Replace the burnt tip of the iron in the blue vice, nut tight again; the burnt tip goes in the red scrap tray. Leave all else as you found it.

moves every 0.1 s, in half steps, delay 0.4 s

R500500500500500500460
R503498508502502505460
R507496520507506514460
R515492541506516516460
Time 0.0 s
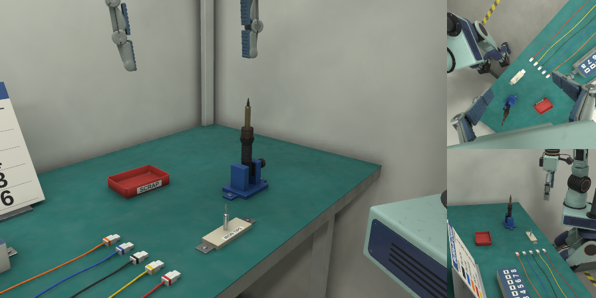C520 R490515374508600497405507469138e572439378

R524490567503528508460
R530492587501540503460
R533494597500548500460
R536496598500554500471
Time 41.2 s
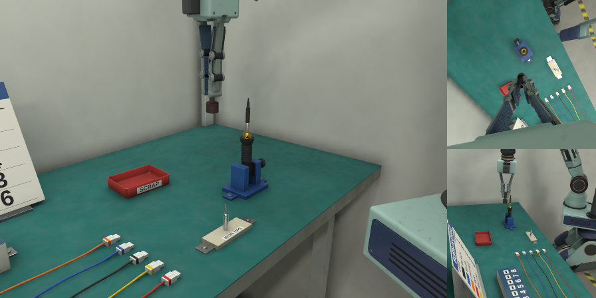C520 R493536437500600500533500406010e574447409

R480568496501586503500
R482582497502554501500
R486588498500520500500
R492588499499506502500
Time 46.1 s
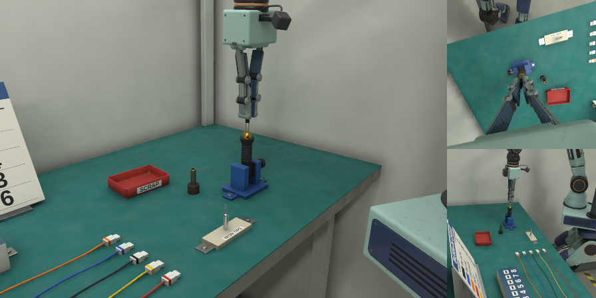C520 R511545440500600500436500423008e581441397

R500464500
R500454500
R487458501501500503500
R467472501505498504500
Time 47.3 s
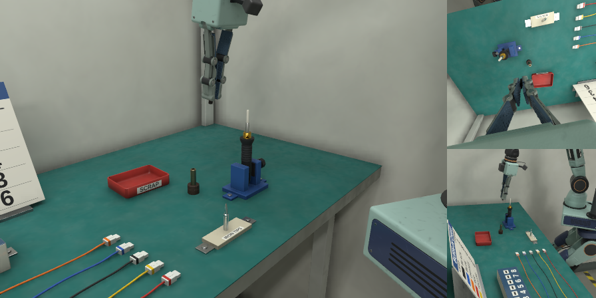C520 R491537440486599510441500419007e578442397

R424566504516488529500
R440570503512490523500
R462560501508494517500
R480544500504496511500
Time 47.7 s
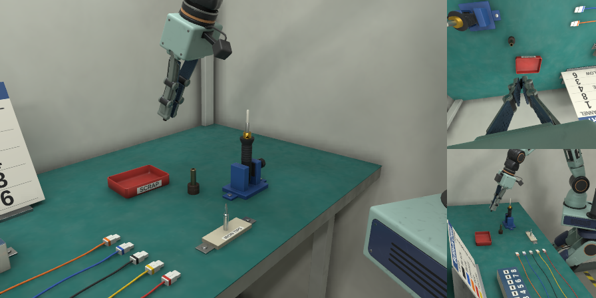C520 R470547441464591522448500414007e571444400

R493526501502498505500
hold
R500502500
hold
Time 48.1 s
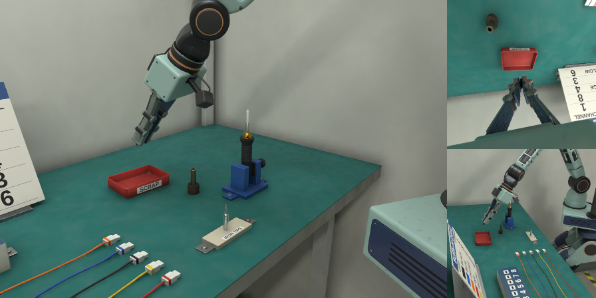C520 R458562442449582526454500411007e559449402

hold
hold
R497512503
R494528504
R489550506
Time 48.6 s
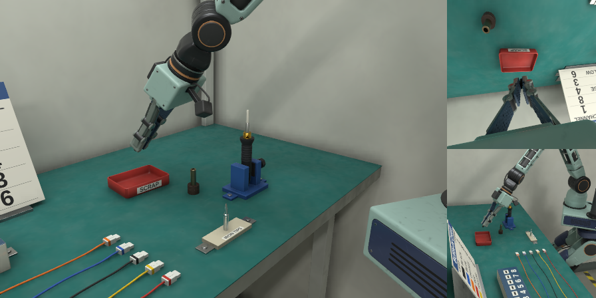C520 R458563442449582527454500411007e558450401

R485562509
R486558507
R489546504
R494532504
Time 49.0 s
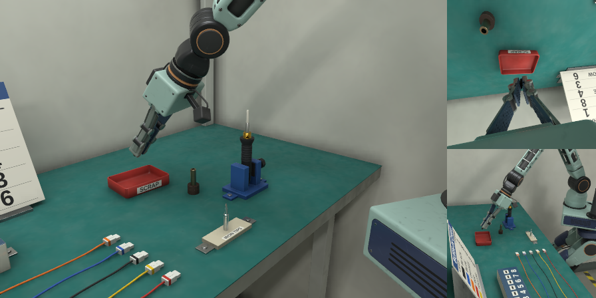C520 R457569443449582526454500411007e553452402

R497524503
hold
hold
R500500500
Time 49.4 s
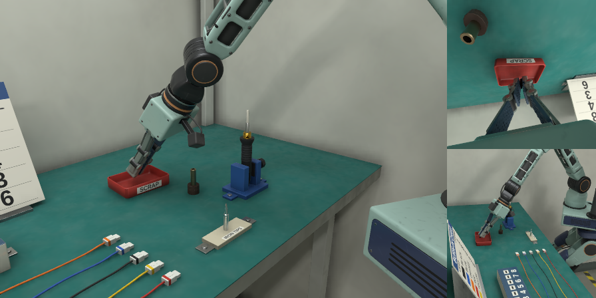C520 R454580444449581527454500411007e544458400

hold
hold
hold
R500498500500500500517
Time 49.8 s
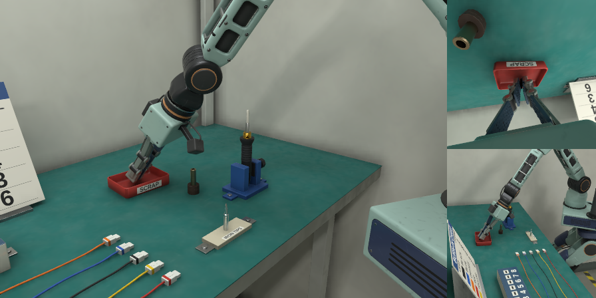C520 R454581444448581527454500411007e543459400

hold
hold
hold
hold
hold
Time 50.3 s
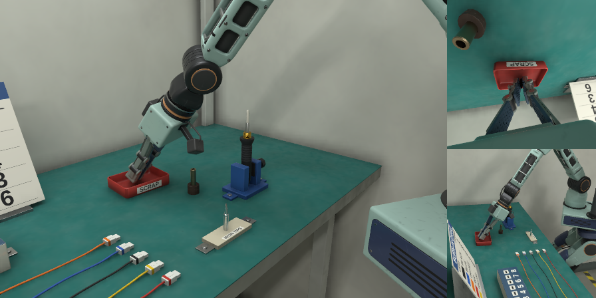C520 R454581444449581527454500411016e543459400

R500494500
R503480497
R509462495
R514446493
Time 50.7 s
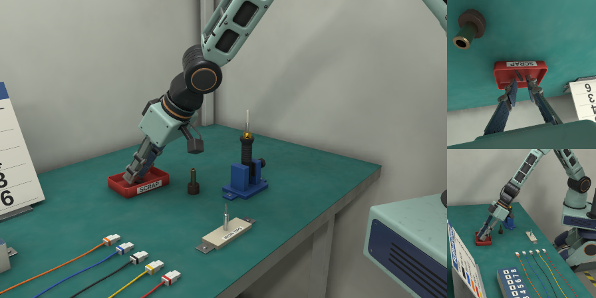C520 R454581444449581527454500411024e543459400

R522442483498502495500e560470517
R535450469494504489500e561472515
R548464453489508480500
R561474435483510473500
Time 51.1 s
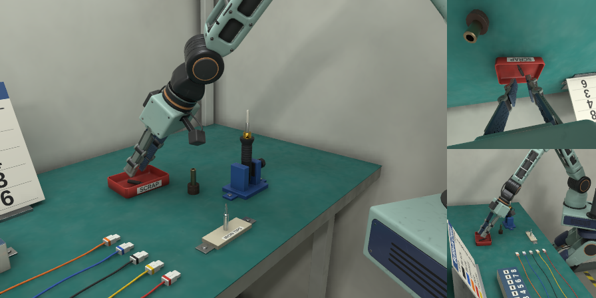C520 R455575443448581527454500411024e546456400

R566480428480512470500
R568486427477514466500
R568492427476514466500
R568496427476514466500
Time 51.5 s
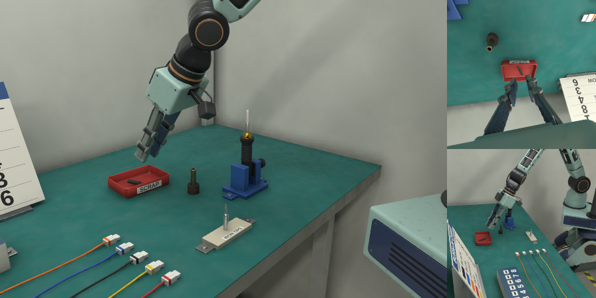C520 R466565433461589523449500414024e561448401

R571498421477512468500
R569502421481510474500
R569508425486508483500
R563512429
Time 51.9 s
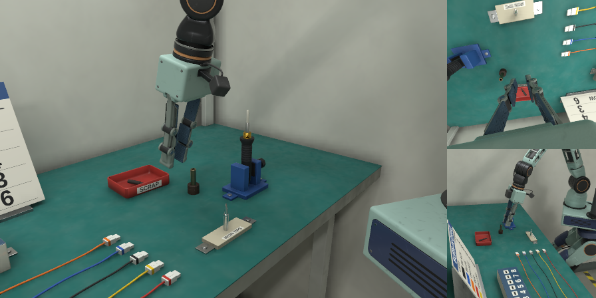C520 R481562418486599510440500420024e565446399

R551516441495500496500
R532520461
R514518482
hold
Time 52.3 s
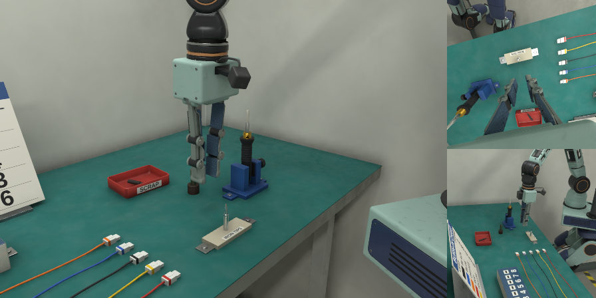C520 R496563401499600501436500423024e569443393

hold
hold
R502510501
R503520503
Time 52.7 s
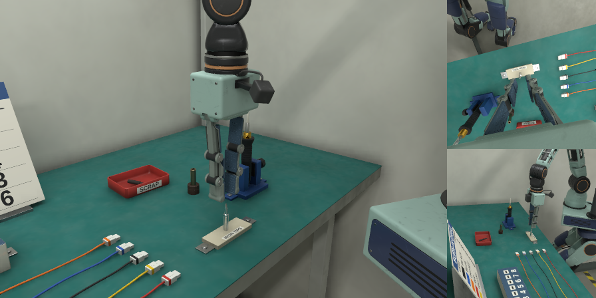C520 R501566396500600500437500423024e570442391

R503536503
R502546501
R502548501
R500540500
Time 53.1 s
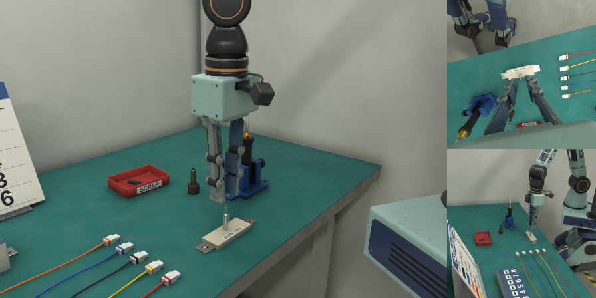C520 R501568396500600500437500423024e570442392

R500530500
R500520500
R501512498
hold
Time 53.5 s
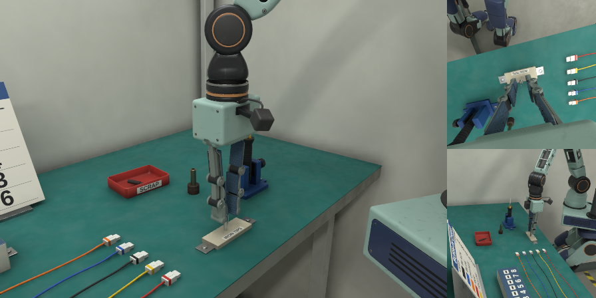C520 R501578397500600500436500423024e563446396

hold
R500498500500500500476
hold
hold
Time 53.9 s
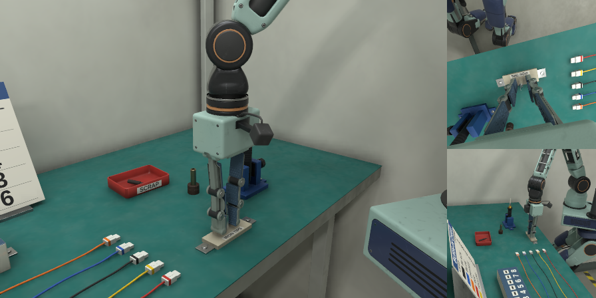C520 R501581397500600500436500423024e561447397

hold
R500500500
hold
hold
hold
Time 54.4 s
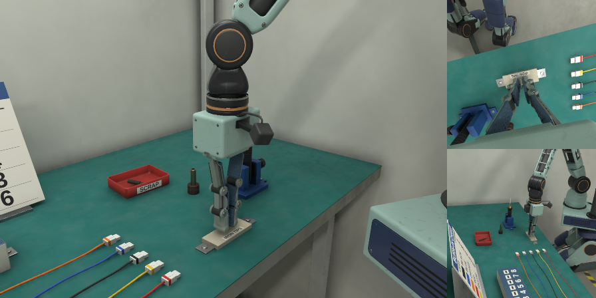C520 R501581397500600500436500423008e561447397

R500486500
R499468502
R499452502
R501442503
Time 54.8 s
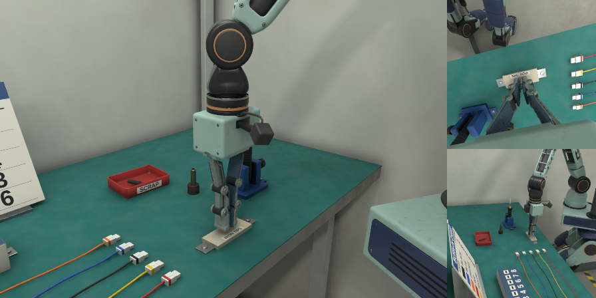C520 R501581397500600500436500423007e562447397

R505424513
R508410527
R511406546501502498500
R515412561
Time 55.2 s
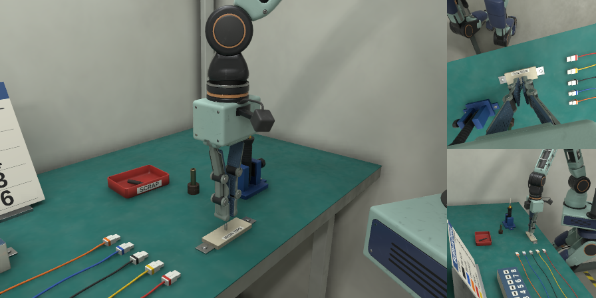C520 R501575397500600500437500423007e566444395

R519422573
R523430584
R525444589
R524454595
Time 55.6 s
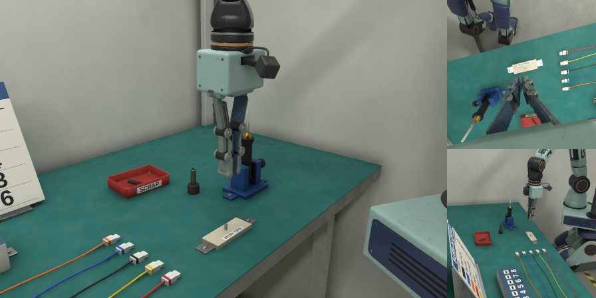C520 R503554404499600500436500423007e578439386

R524466597
R522480590
R516498564
R509510534
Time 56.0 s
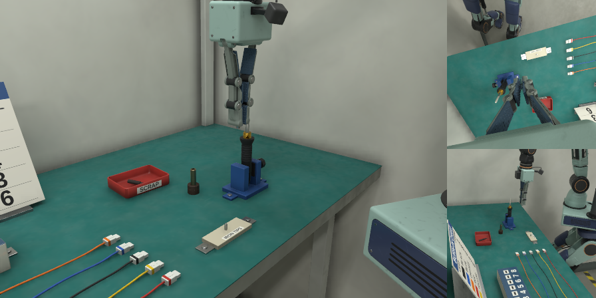C520 R507539422499600500436499423007e582438387

R504508517
R502504505
hold
hold
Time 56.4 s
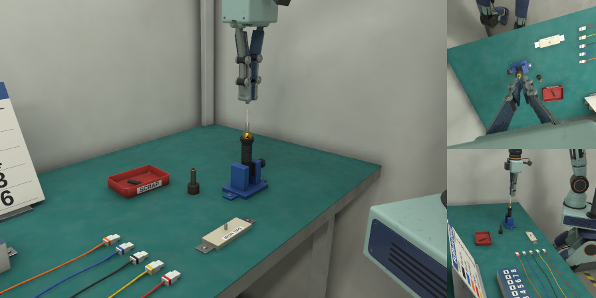C520 R511536439500600499436499423007e581440392

R498504499
R496510498
R499514497
R499512497
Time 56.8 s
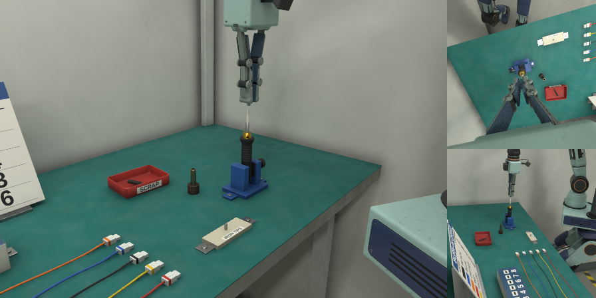C520 R512537440500600500436500423007e581440393

R500510500
R500510500
hold
hold
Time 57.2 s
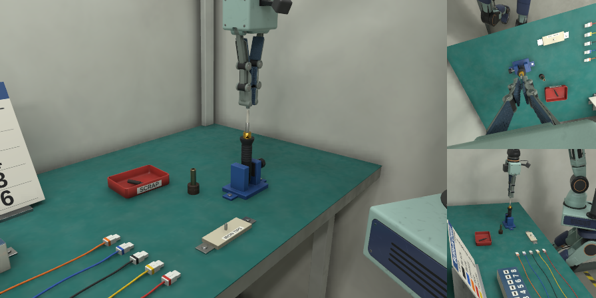C520 R511539440500600500436500423007e580440393

hold
R500506500
R500514500
R500520500
